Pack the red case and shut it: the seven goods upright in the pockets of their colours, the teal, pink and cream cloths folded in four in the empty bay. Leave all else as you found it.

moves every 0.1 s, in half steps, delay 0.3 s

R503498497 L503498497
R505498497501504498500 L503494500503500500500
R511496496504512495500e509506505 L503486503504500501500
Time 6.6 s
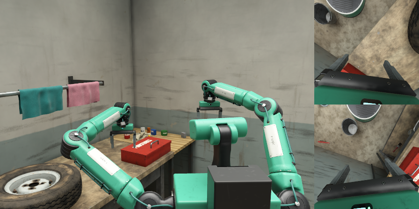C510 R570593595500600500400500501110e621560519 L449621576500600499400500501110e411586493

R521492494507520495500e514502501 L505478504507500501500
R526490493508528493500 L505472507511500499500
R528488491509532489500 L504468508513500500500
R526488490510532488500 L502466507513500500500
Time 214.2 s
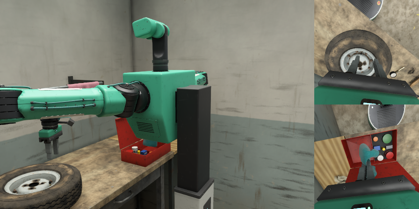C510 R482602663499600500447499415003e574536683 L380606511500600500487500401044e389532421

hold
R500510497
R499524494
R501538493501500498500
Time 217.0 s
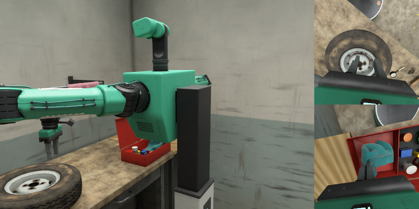C510 R494640681500600500447500415003e577542681 L380606511500600500487500401044e389532421

R503500500
hold
hold
hold
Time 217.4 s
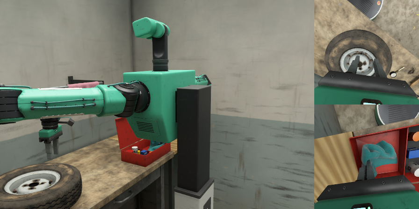C510 R497645684500600500447500415003e577542681 L380606512500600500487500401044e389532421

hold
R497484495
R495470491
R491456485
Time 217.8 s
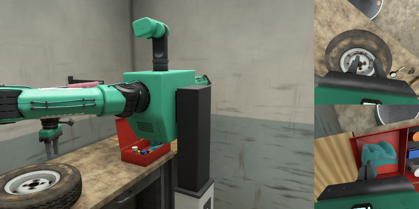C510 R497645684500600500447500415003e577542681 L380606512500600500487500401044e389532421

R488444483498500499500
R488442480
R485442477
R483446473
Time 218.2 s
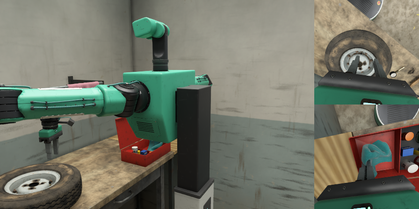C510 R495639683500600501447500415003e579542680 L380606512500600500487500401044e389532421

R481448472
R480452468
R478454464
R476458463
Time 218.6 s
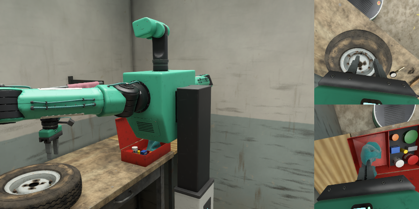C510 R491625677500600500447500415003e580541679 L380606511500600500487500401044e389532421

R475462461
R476472460
R474480459
R481488466
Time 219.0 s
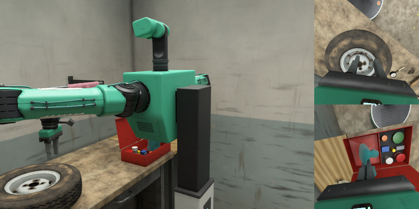C510 R487617671500600500447500415003e577540681 L380606511500600500487500401044e389532421

R489494476
R496496486
hold
hold
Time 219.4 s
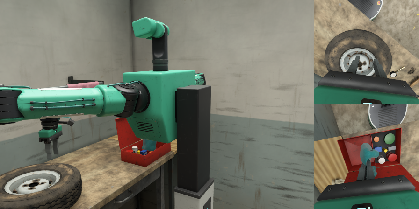C510 R481612662501600500447500415003e570539684 L380607511500600500487500401044e389532421

hold
hold
hold
hold
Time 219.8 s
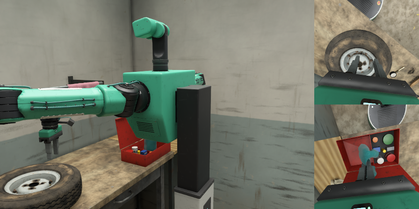C510 R481612661501600500447500415003e569539685 L380606511500600500487500401044e389532421

hold
hold
hold
hold
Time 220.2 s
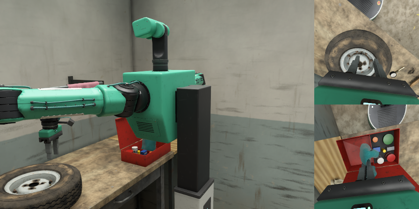C510 R481612661501600500447500415003e569539685 L380606511500600500487500401044e389532421

hold
hold
hold
hold
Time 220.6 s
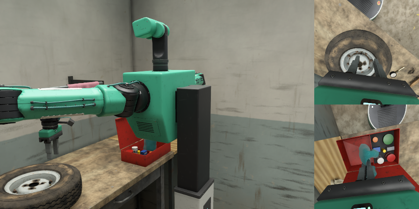C510 R481612661501600500447500415003e569539685 L380606511500600500487500401044e389532421

hold
hold
hold
hold
